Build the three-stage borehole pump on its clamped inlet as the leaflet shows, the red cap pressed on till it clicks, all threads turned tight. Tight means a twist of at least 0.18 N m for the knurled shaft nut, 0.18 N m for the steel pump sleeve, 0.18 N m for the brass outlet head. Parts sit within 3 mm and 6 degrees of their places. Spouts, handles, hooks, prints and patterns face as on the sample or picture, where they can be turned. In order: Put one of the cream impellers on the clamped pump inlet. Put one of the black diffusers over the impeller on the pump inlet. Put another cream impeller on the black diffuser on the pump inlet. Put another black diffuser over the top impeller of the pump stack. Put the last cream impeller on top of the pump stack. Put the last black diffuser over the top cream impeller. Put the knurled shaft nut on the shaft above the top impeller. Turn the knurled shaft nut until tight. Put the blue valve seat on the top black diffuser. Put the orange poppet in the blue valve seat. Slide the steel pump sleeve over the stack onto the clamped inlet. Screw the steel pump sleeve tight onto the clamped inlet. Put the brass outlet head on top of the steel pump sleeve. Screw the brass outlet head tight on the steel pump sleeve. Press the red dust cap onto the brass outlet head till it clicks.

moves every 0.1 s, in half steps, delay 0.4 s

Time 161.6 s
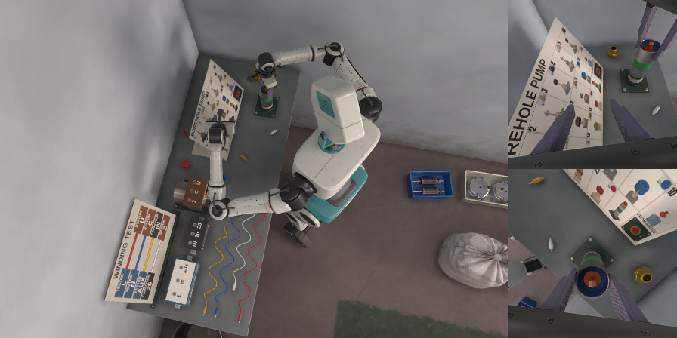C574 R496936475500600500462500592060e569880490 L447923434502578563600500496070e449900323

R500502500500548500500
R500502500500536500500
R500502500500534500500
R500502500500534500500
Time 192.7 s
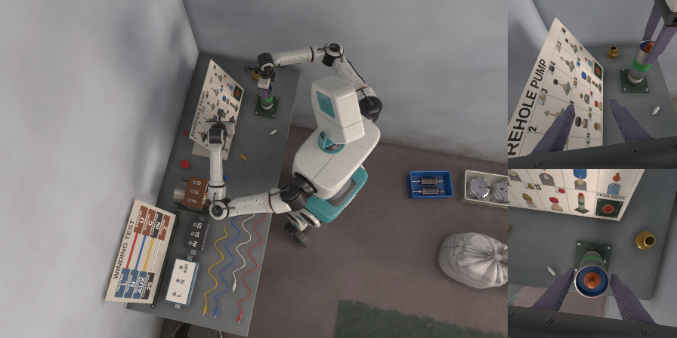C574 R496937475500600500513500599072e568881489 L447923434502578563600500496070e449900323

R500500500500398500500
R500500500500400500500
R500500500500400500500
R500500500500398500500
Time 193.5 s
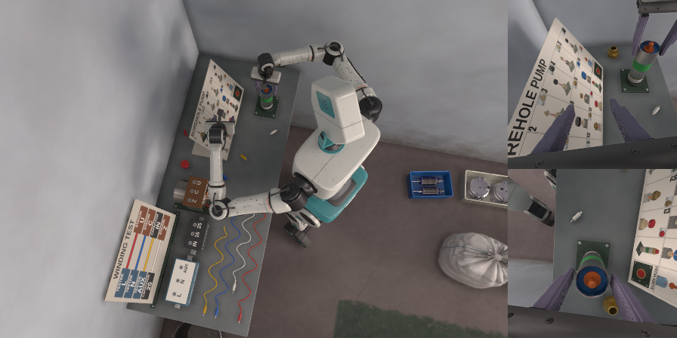C574 R496937475500600500401500516072e569879490 L447923434502578563600500496070e449900323

R500498500500456500500
R500498500500480500500
hold
hold
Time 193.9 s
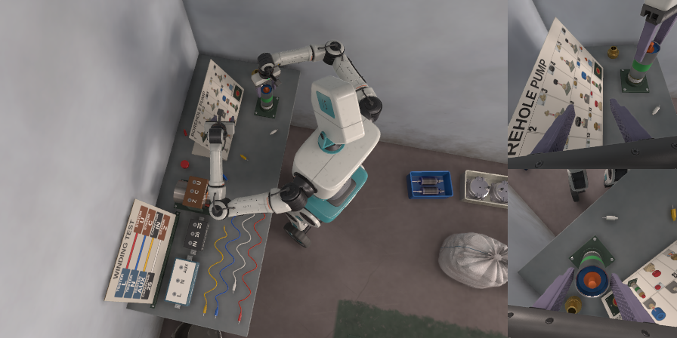C574 R496937475500600500417500444072e569879490 L447923434502578563600500496070e449900323

R500500500500500500495
hold
hold
R500500500500520500500
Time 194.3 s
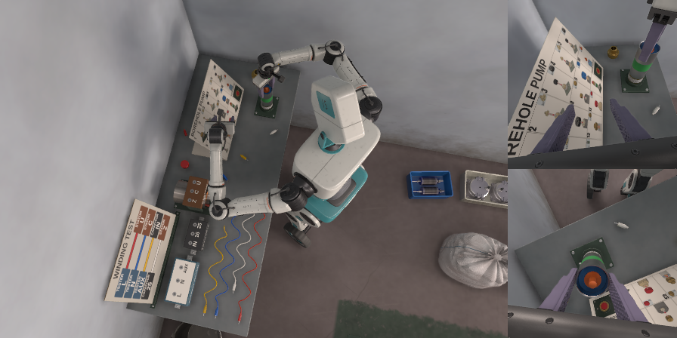C574 R496937475500600500431500428060e569878490 L447923434502578563600500496070e449900323

R500500500500540500500
R500500500500546500500
R500500500500546500500
R500500500500546500500
R500500500500546500500
R500500500500546500500
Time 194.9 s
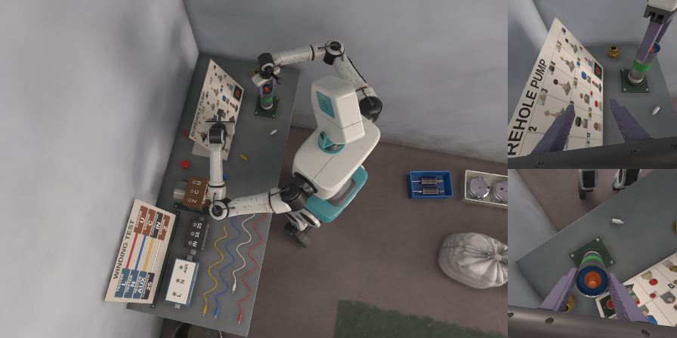C574 R496937475500600500418500443060e569879490 L447923434502578563600500496070e449900323

R500500500500546500500
R500500500500544500500
R500500500500544500500
R500500500500546500500
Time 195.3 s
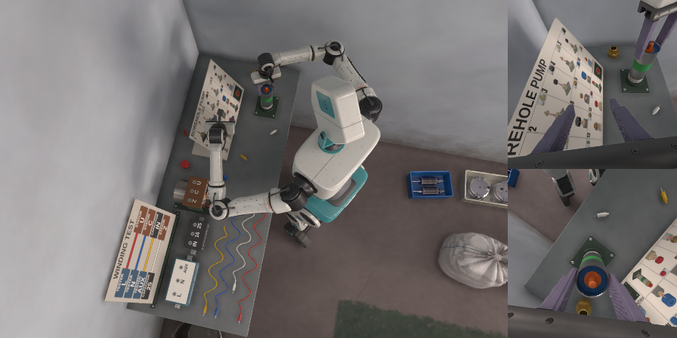C574 R496937475500600500403500475060e569879490 L447923434502578563600500496070e449900323

R500500500500546500500
R500500500500534500500
R500500500500494500500
hold
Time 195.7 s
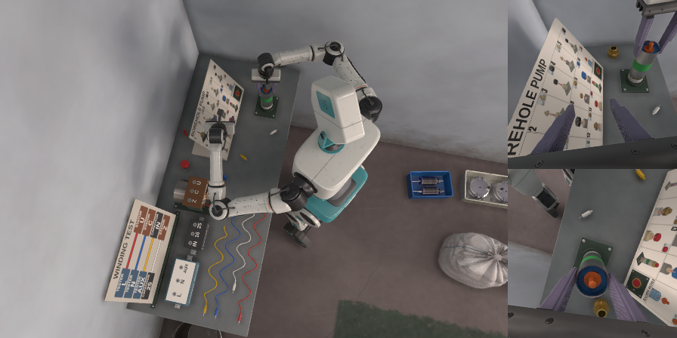C574 R496937475500600500400500509060e569879490 L447923434502578563600500496070e449900323

hold
hold
hold
R500500500500518500500
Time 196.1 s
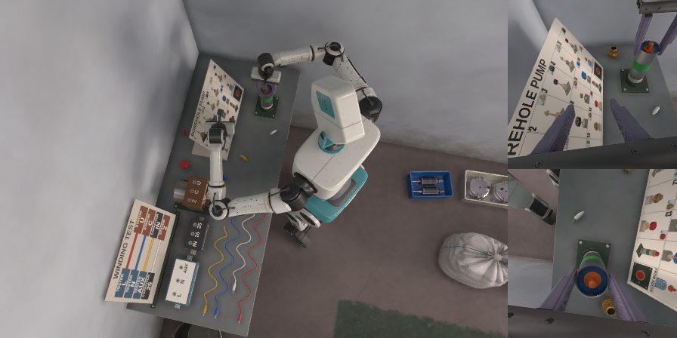C574 R496937475500600500402500520060e569879490 L447923434502578563600500496070e449900323

R500500500500536500500
R500500500500546500500
R500500500500548500500
R501500503500536500500
R501500503
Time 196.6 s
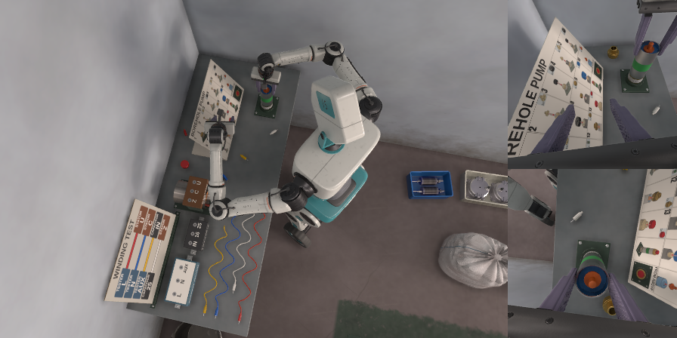C574 R496937475500600500404500528060e569879490 L447923434502578563600500496070e449900323

R502500501500510500500
hold
hold
R502500501500506500518
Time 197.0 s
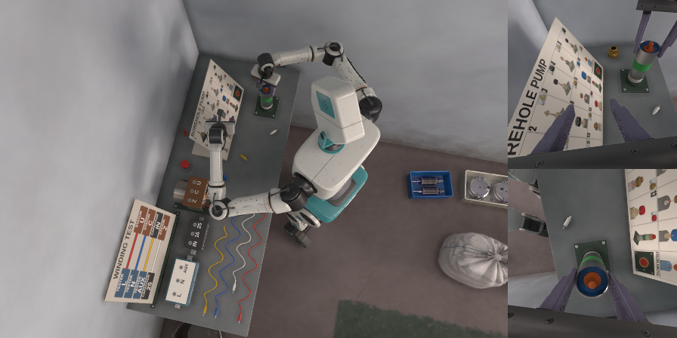C574 R496937475500600500412500548061e569880490 L447923434502578563600500496070e449900323

hold
hold
R500498500
R498498499
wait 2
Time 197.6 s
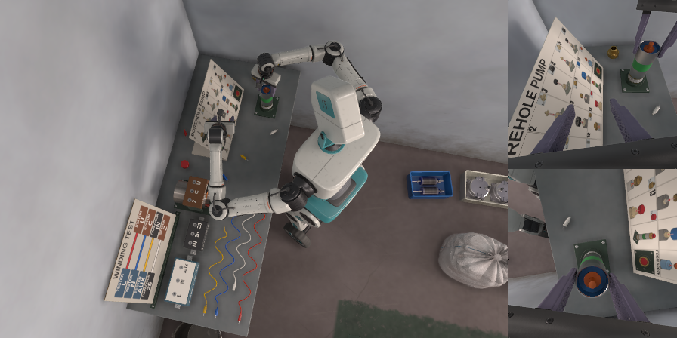C574 R496937475500600500413500550073e569880490 L447923434502578563600500496070e449900323

R500492500500522500500
R500482500500546500500
R500470500500572500500
R500460500500592500500
R500456500500600500500
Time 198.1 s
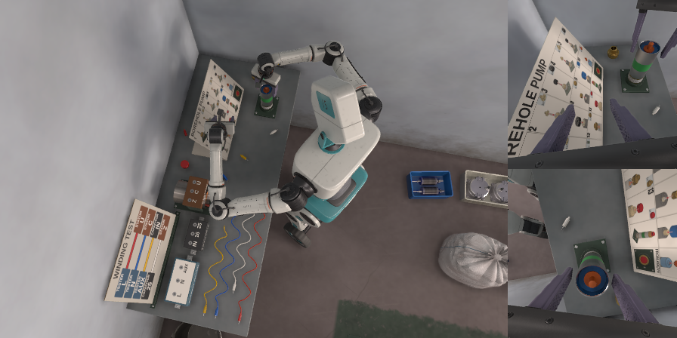C574 R496937475500600500414500551079e569880490 L447923434502578563600500496070e449900323

R500460500500598500500e498462499 Le500500500
R500468500500580500500e500462500
R500476500500558500500
R500488500500530500500
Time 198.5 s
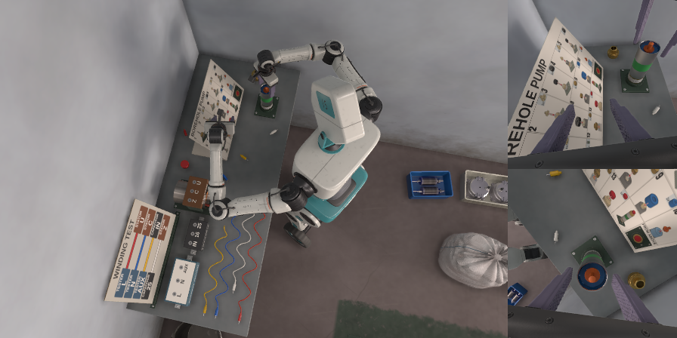C574 R496930475500600500451500587079e568877489 L447923434502578563600500496070e449900323

hold
hold
R495500513501500503497
R488496530502502508500
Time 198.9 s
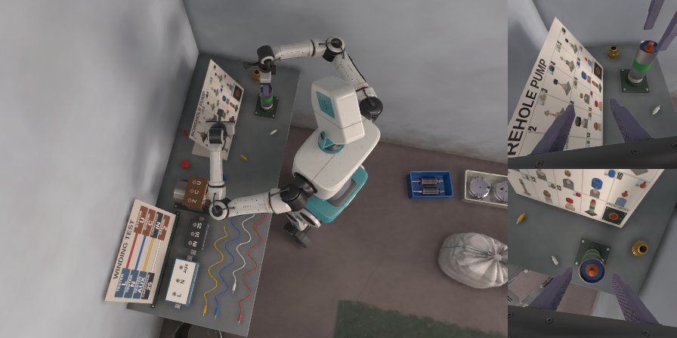C574 R496923475500600500509500600079e568871489 L447923434502578563600500496070e449901323

R478492554504504516500
R469490574508506523500
R463488589507508527500
R460488594506508529500
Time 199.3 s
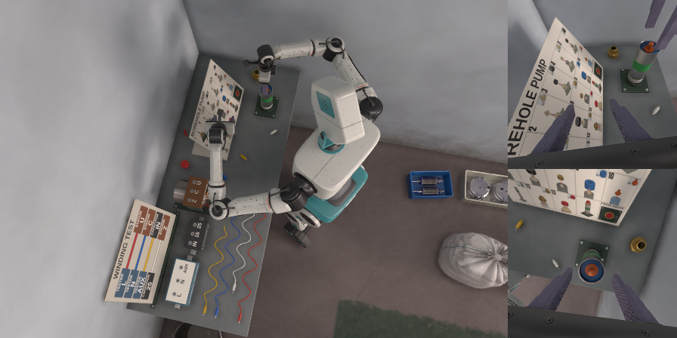C574 R495922476499600500513500599079e568871489 L447923434502578563600500496070e449900323

R462490594508508530500
R466498587509508528500
R474520570509508528500
R485546554508510530500
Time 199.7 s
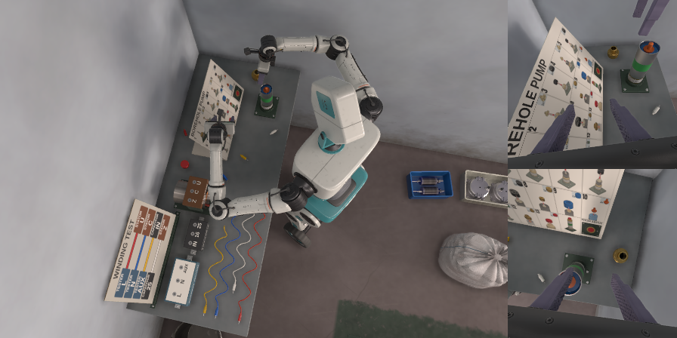C574 R489920491484599505518498598076e573871492 L447923434502578563600500496070e449901323

R495570536510508531500
R503586523508508530500
R504592516508508530500
R507592516508508530500
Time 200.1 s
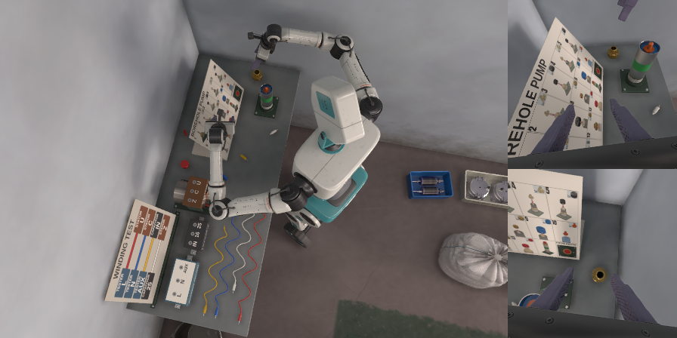C574 R481921510464593512524497597076e579875494 L447923434502578563600500496070e449901323

R508586514507508527500
R506576513507506525500
R504556509505504519500
R501536505502504513500
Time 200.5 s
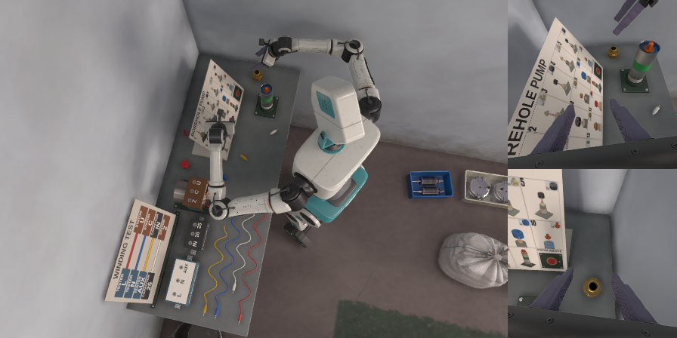C574 R481939516445581520531497595076e593887496 L447923434502578563600500496070e449901323

R501516503501502505500
hold
R500500500
hold
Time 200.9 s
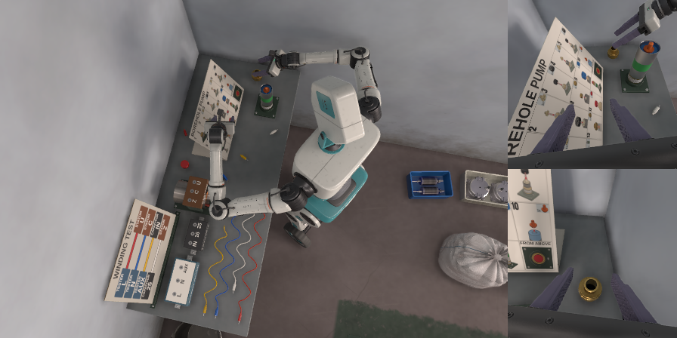C574 R483955519433569527536499593076e602898493 L447923434502578563600500496070e449901323

R500502500
R496508502
R491520504
R490532506
R490538506e484510496
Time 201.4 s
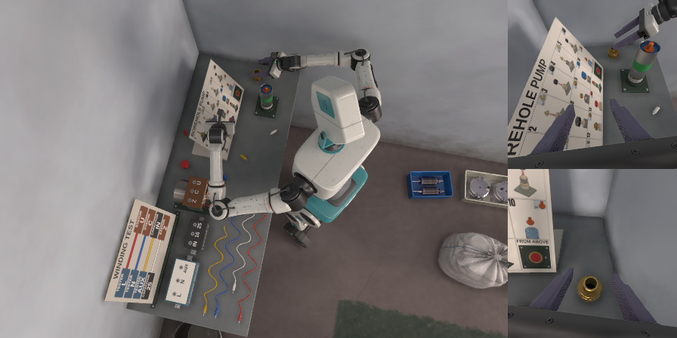C574 R483958519431567528537499593076e603900493 L447923434502578563600500496070e449901323

R494540503
R496534502
R500534500
R500530500
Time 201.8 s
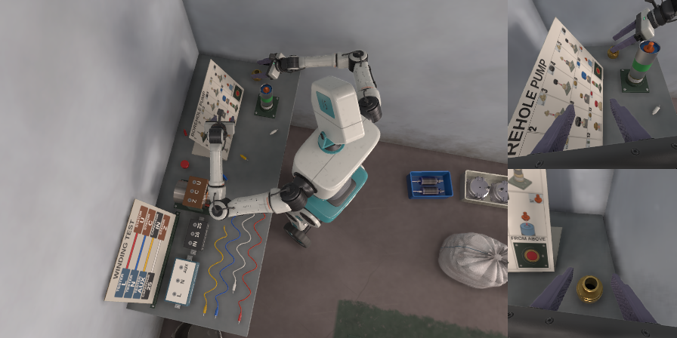C574 R481963520431567528537499593076e601901492 L447923434502578563600500496070e449901323

R500524500
R500516500
hold
hold
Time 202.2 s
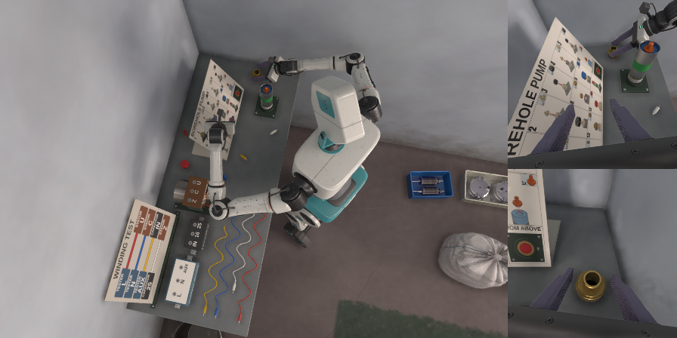C574 R480971521431567528537499593076e598904491 L447923434502578563600500496070e449900323

hold
R500500500500500500480
hold
R500502500
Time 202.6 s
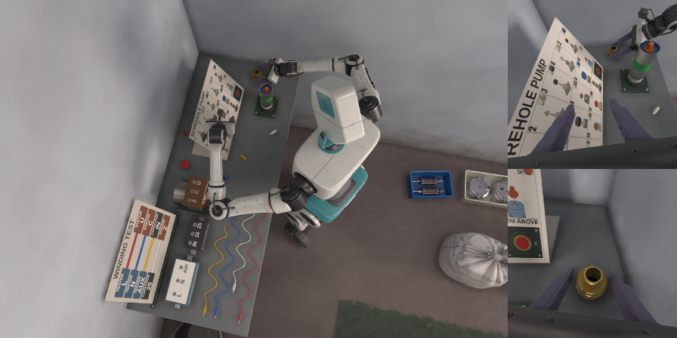C574 R480974520431567528537499593076e598906490 L447923434502578563600500496070e449900323

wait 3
R500502500500500500495
hold
hold
R500492500
R501478498
R504454498
R509432496
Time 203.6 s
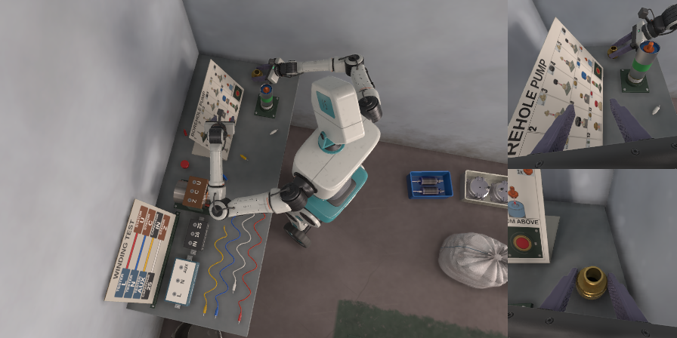C574 R480974521431567528537499593059e598906490 L447923434502578563600500496070e449900323

R516416488499502502500e529462514
R518410476497502501500e529460514
R509410459497504498500e515468511
R499412449497508498500e498474508
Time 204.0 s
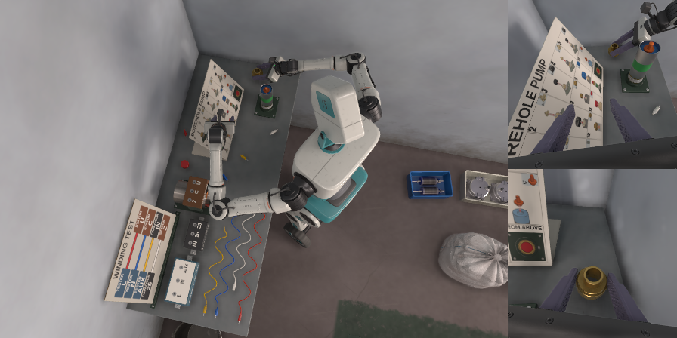C574 R482968520432567528537499593059e599905491 L447923434502578563600500496070e449900323

R494412441497512498500e484476507
R495412440498514499500e475478507
R503412442500516500500
R510410446502518501500
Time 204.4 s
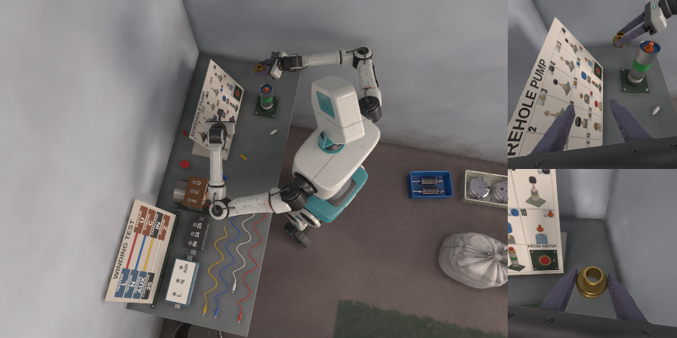C574 R484949513433569528540501592059e605897494 L447923434502578563600500496070e449901323

R518414448503518502500
R523426448504516505500
R523452444504512505500
R521478439503508502500
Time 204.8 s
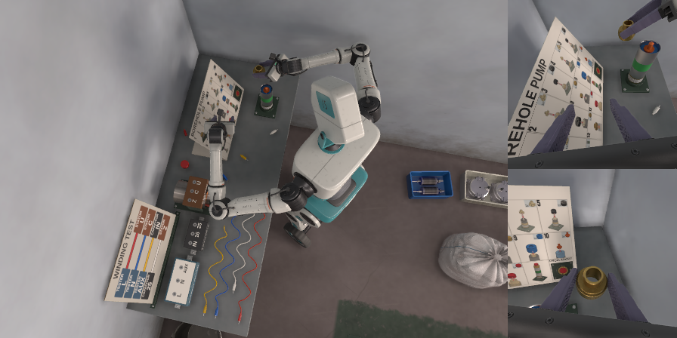C574 R485930501438570535550501586059e600892495 L447923434502578563600500496070e449901323

R518496437
R516506440e479502497
R512510454
R506504469499500502500
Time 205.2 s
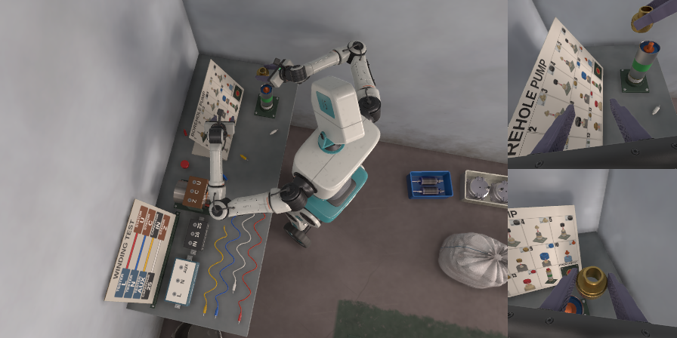C574 R490917489440567544559500581059e595889495 L447923434502578563600500496070e449901323

hold
hold
R500498500
hold
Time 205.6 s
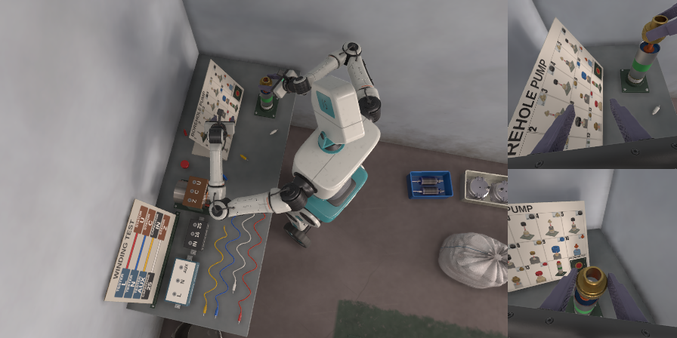C574 R494919477441567545560499580059e590889495 L447923434502578563600500496070e449900323

hold
R501500498
R501504498
R500510500503500499500
R502514501
R502516501
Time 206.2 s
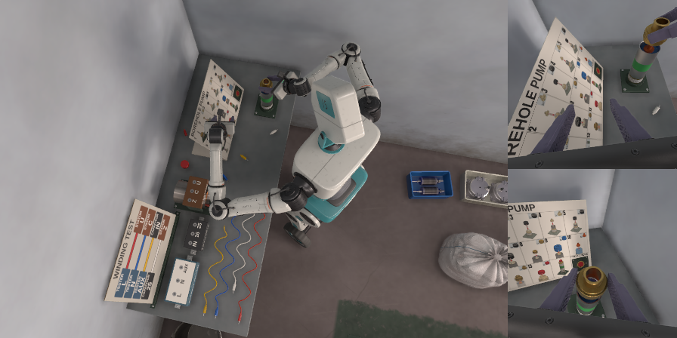C574 R494919476441567544560500580059e589890494 L447923434502578563600500496070e449900323

R500516500
R500516500
R501514498
R501510498
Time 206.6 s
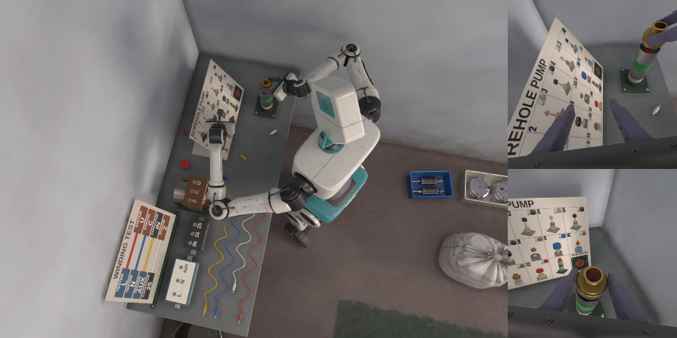C574 R494922476441567545560499580059e589891494 L447923434502578563600500496070e449900323

R501506498
R501504498
hold
hold
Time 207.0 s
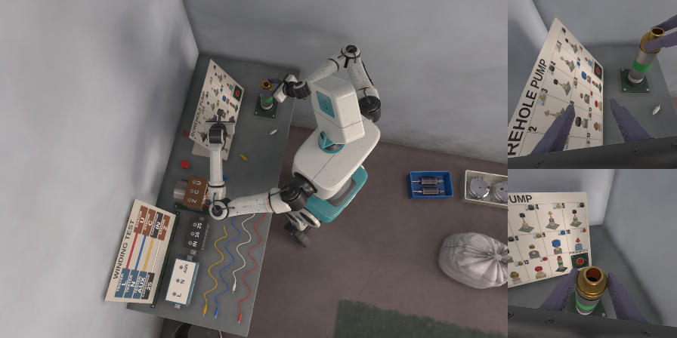C574 R494926476441567545560499580059e590893494 L447923434502578563600500496070e449900323

R500504500500498500517
R500502500
hold
hold
hold
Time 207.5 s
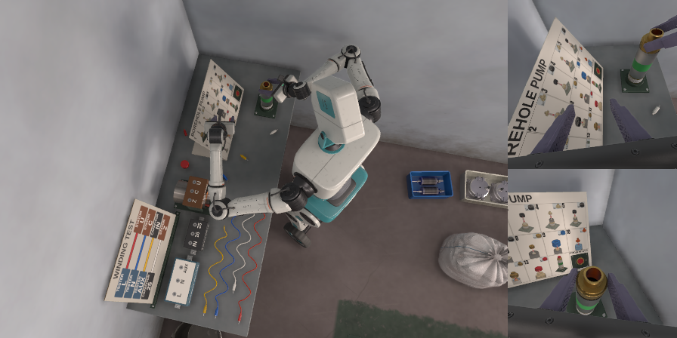C574 R494926476440566545560499580059e590893494 L447923434502578563600500496070e449900323

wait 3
R502500501495502493500
R503500499491502488500
R501500498486500480500
R501502498481500473500
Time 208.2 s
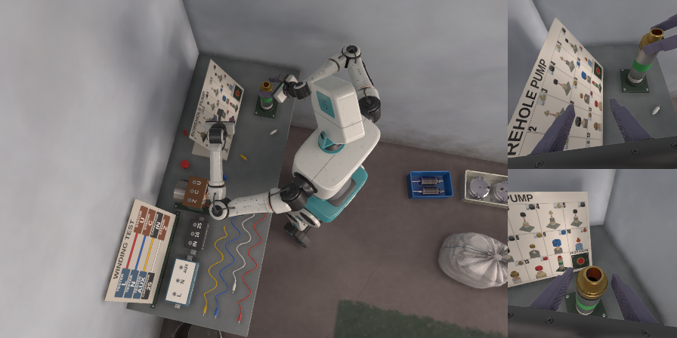C574 R494926476440566545559499581076e591893494 L447923434502578563600500496070e449900323

R502500497477500471500
R505500496476500470500
R505500496476500470500
R505500496477500471500
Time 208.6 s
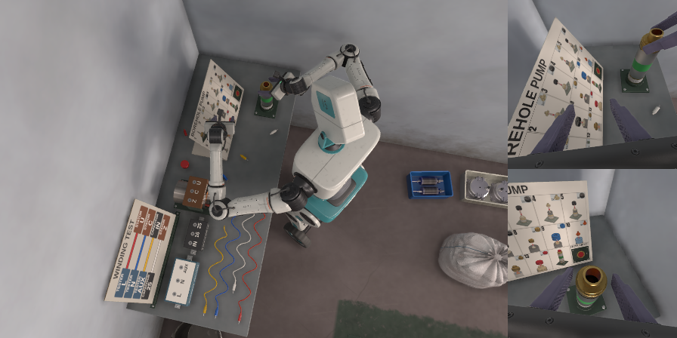C574 R494926476449577539560499580076e588891494 L447923434502578563600500496070e449900323

R504500498477500471500
R504502498476500470500e461466492
R504504498477500471500e463454492
R504502498481500473500e468456491
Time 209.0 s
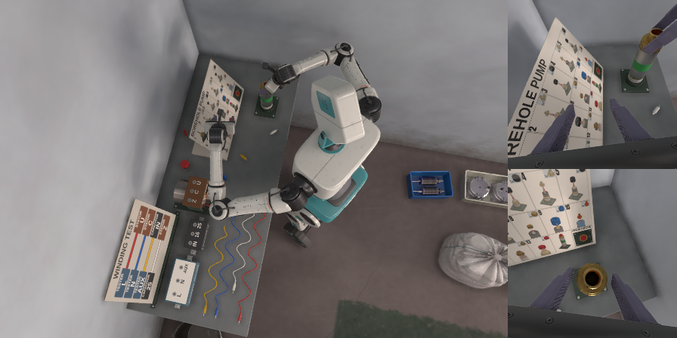C574 R495926475469592524560499580076e580887493 L447923434502578563600500496070e449900323

R502504497484500479500e475470491
R500506500489500487500
R502510501495500493500e490488497
Re502488501
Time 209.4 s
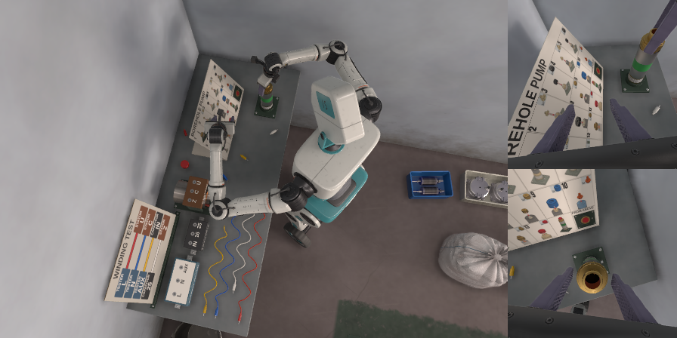C574 R496927475491599507559500580076e572880491 L447924434502578563600500496070e449901323

R500502500
hold
hold
hold
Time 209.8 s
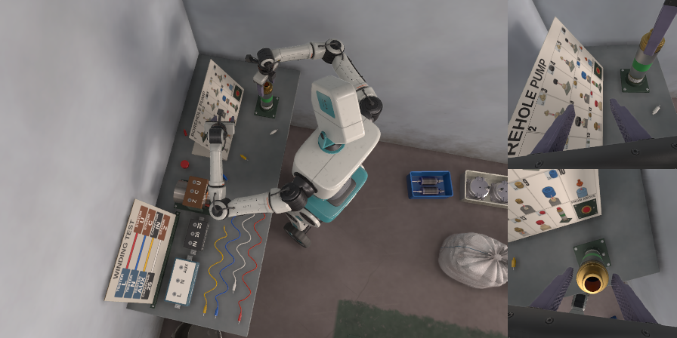C574 R496928475501600500559500581076e568875489 L447924434502578563600500496070e449900322

R499500502500500500480
hold
hold
hold
hold
